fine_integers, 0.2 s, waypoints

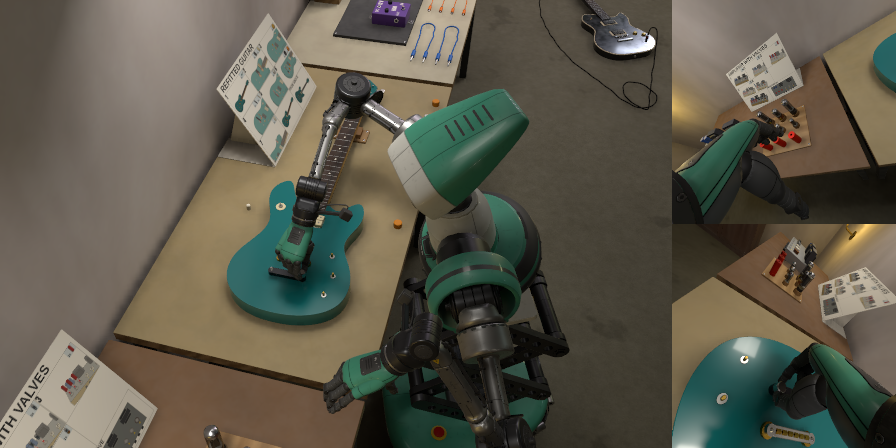R 450 -22 78, 0 -1 -100, 51 86 -1, 3, tips 15 33 124, 16 59 125, 7 44 64, -10 41 57, -22 41 52. L 337 416 258, 0 0 -100, -100 0 0, 96, tips 15 12 123, 21 -106 124, 4 -106 125, -13 -107 122, -28 -104 102. Base. Camera 393 1038 1400, -2 -68 -74, -100 6 -3
44996,-2188,7754,8289,30300,-226,313,1458,3316,12404,1569,5879,12535,680,4380,6419,-963,4111,5731,-2165,4106,5223,33732,41572,25786,22197,-22205,-6,9600,1502,1201,12308,2111,-10569,12423,396,-10622,12529,-1255,-10689,12155,-2815,-10439,10221,0,0,0

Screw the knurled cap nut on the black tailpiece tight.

44936,-2184,7918,14469,27733,-147,0,1738,4472,12074,1753,4570,12074,678,4475,6301,-966,4198,5667,-2159,4185,5077,33713,41545,25815,22209,-22210,3,9600,1502,1199,12308,2110,-10566,12424,396,-10619,12530,-1255,-10691,12154,-2815,-10438,10222,-13,-1,0
